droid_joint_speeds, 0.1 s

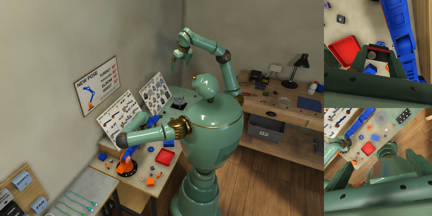R joints 162 -3 -99 56 -92 144 -172, 302 33 718, 19 0 -98, 0 -100 0, 110. L joints 79 71 -92 126 105 -96 -9, 352 309 188, 0 1 -100, 100 -7 0, 41. Torso joints 408. Base. Camera -657 821 1354, 65 -44 -62, -56 -83 -1

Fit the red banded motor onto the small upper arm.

[-0.01, 0.01, 0.00, 0.00, 0.00, 0.00, 0.00, 0.00, -0.15, 0.27, 0.12, -0.19, 0.00, 0.12, -1.83, 0.72, 0.000, 0.000, 0.000, 0.00]
